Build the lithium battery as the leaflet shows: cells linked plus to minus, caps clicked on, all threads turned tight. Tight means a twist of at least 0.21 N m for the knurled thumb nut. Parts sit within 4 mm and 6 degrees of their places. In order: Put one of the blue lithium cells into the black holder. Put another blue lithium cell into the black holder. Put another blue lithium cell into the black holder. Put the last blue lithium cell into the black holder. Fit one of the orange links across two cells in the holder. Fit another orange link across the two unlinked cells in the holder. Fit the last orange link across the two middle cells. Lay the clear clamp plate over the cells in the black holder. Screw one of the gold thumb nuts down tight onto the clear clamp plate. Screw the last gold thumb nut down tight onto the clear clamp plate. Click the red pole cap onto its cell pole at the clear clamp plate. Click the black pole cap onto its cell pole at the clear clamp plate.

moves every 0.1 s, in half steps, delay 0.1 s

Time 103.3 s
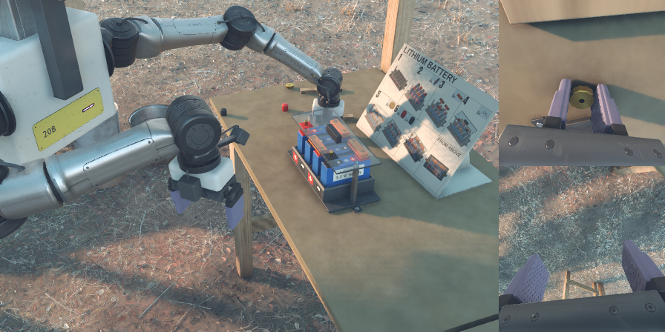C536 R472660435507600502588495453094e392631413 L550748635500600500598500480029e480661646

L506464524
L507446529
L504434523
L502414511
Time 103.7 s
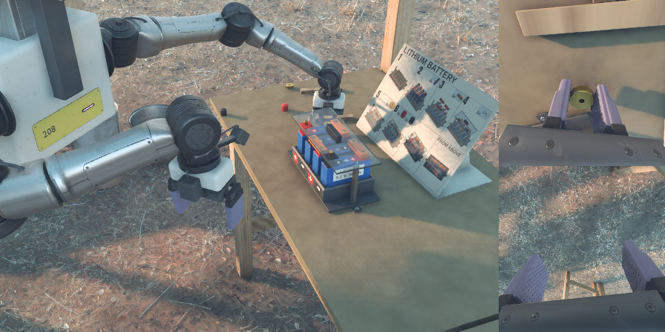C536 R472660435507600502588495453094e392631413 L551741639500600500598500480029e479658648

L501396501
L502392490
L503402479
L502422458
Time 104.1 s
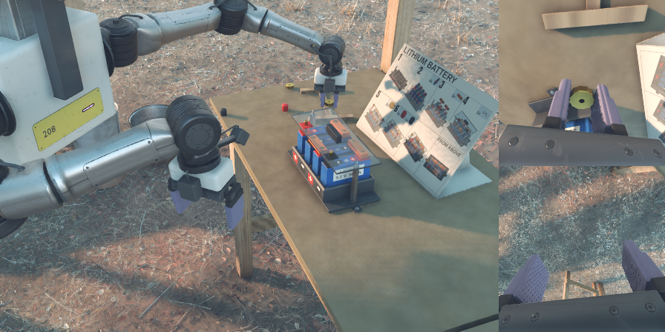C536 R472660435507600502588495453094e392631413 L551721639500600500598500480029e474651655

L505442437
L508464413
L508480396e532490466
L509490384
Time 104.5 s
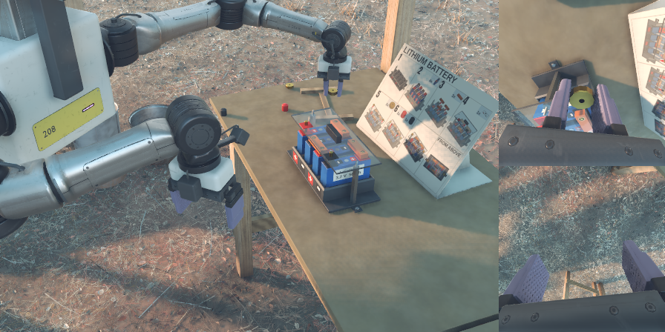C536 R472660435507600502588495453094e392631413 L552707624500600500598500480029e478648651

L509492382
L509494382
L509496382
L509496382
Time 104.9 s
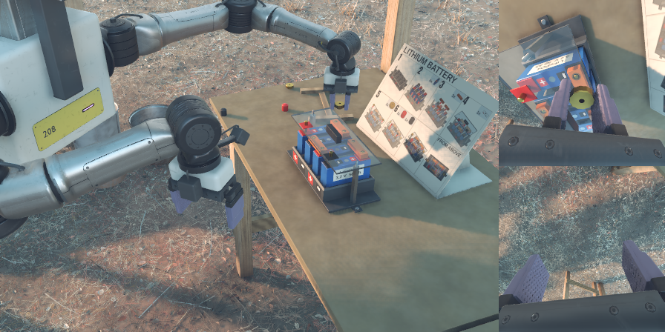C536 R472660435507600502588495453094e392631413 L554706599500600500598500480029e486647639

L509494382
L511492380
Re500500500 L509492382e534494415
L509494382e530490411
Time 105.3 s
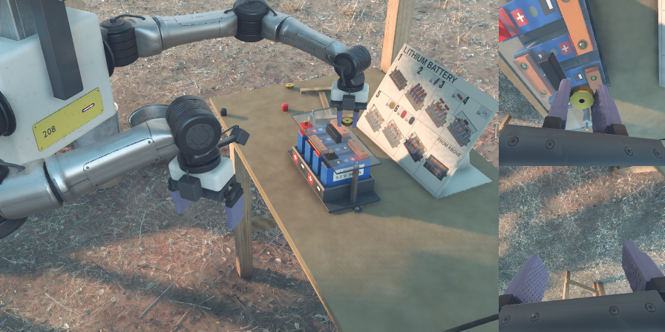C536 R472660435507600502588495453094e392631413 L556705577500600500598500480029e492648627

L510494386e526496407
L508500404
L505506425
L502518458
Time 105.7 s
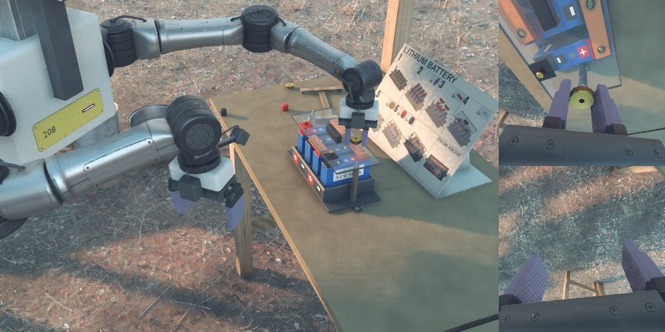C536 R472660435507600502588495453094e392631413 L557704553500600500598500480029e498647608

L502528482
L500522497
L500508500
hold
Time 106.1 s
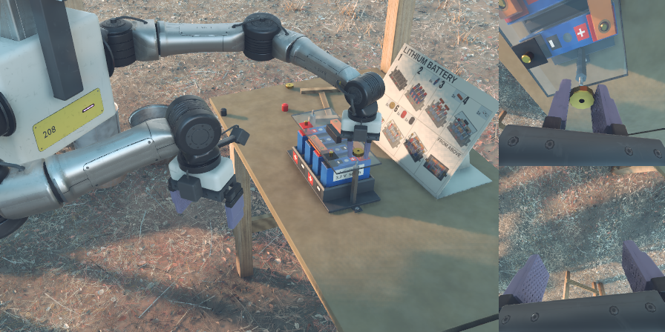C536 R472660435507600502588495453094e392631413 L558708547500600500598500480029e498649602

hold
L501508501
L500516503
L500520503
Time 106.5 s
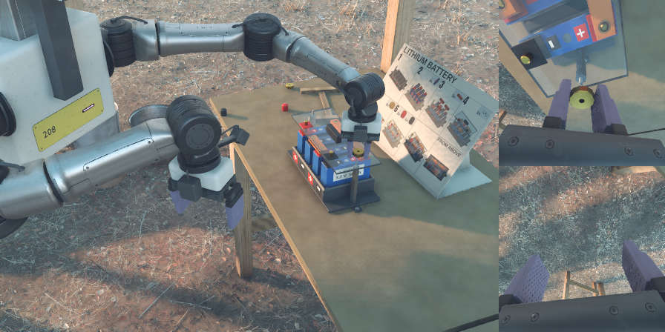C536 R472660435507600502588495453094e392631413 L558710548500600500598500480029e498650602

L501516501501500499500
L501514499
L500514500
hold
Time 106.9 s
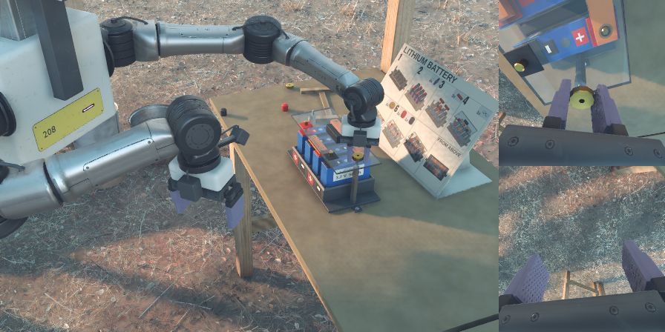C536 R473659435507600502588495453094e392631413 L558712548500600501598500480029e498651601

L499514501
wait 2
L499502501
L499492501
L499480501
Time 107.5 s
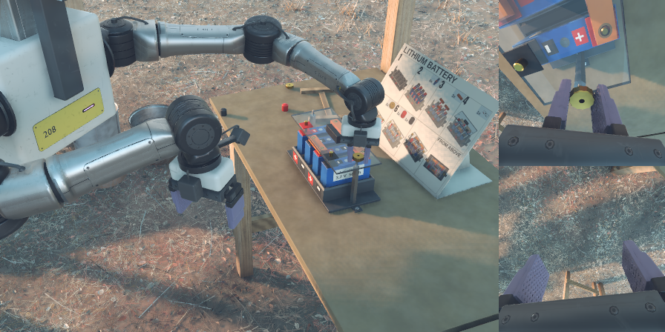C536 R472660435507600502588495453094e392631413 L558712548500600501598500480029e498651601

L500474500
L501482499
hold
hold
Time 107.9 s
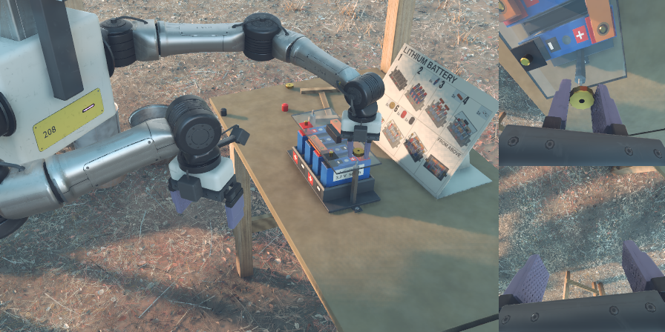C536 R472659435507600502588495453094e392631413 L558708548501600501598500480029e498649602

hold
L500508500
L500516500
L500520500501502501500
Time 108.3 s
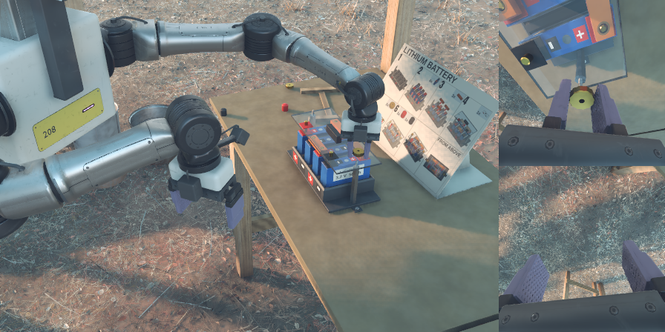C536 R472659435507600502588495453094e392631413 L558709548500600501598500480029e498650602

L500518500
L500516500500500500500
L500514500
L500514500
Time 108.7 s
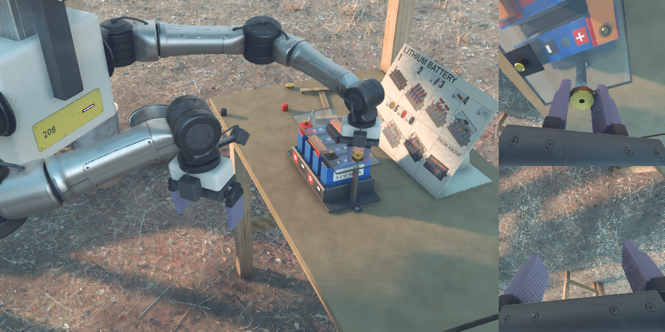C536 R472659435507600502588495453094e392631413 L558712548500600501598501479029e498651601

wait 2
L499502501
L499492501
L500480500
L503474500
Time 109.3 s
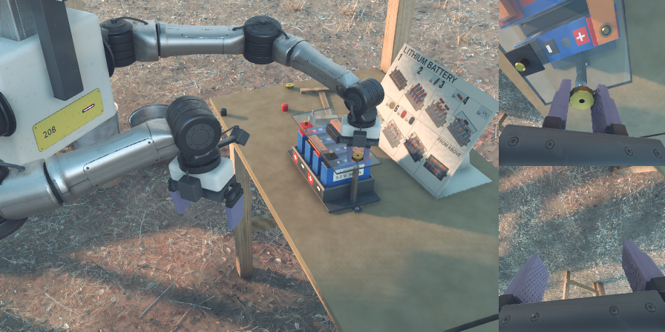C536 R472660435507600502588495452094e392631413 L558711548500600501598500479029e498651601

L503482500
hold
hold
hold
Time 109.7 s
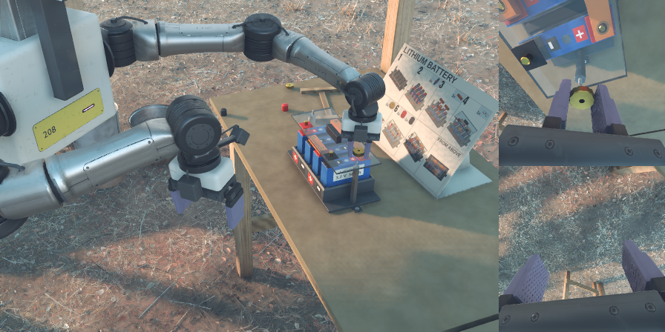C536 R472659435507600502588495453094e392631413 L558708548500600501598500479029e498650602

L499510499
L496518498
L496522498
L500518500501498499500
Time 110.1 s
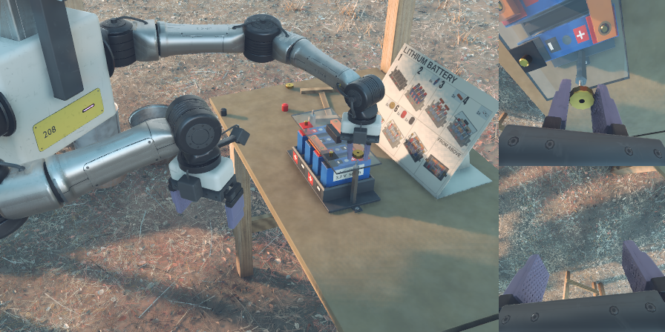C536 R472659435507600502588495453094e392631413 L558710548500600501598500479029e498650601

L500516500
L500518500500500500500
hold
hold
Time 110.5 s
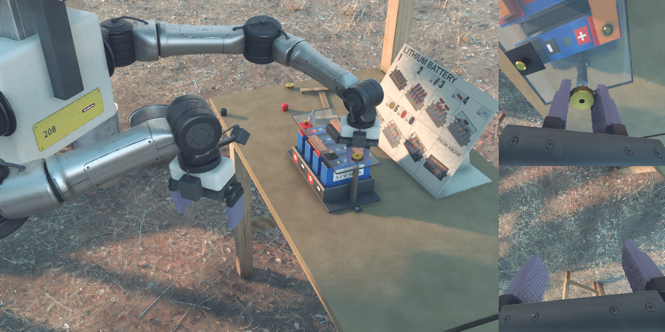C536 R473659436507600502588495453094e392631413 L558712547500600501598500480029e498651601

hold
L499504499
L499492499
L499482499
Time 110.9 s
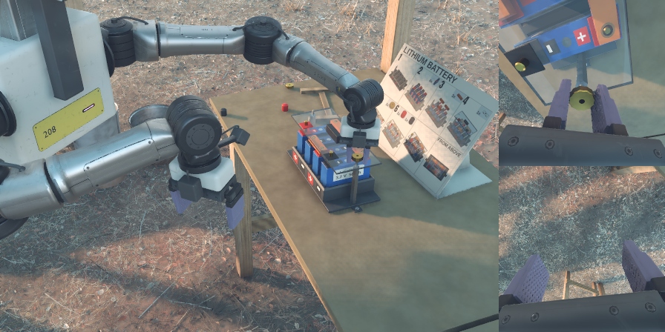C536 R472660435507600502588495453094e392631413 L558712547500600501598500480029e498652601

L501476501
L501482501
hold
hold
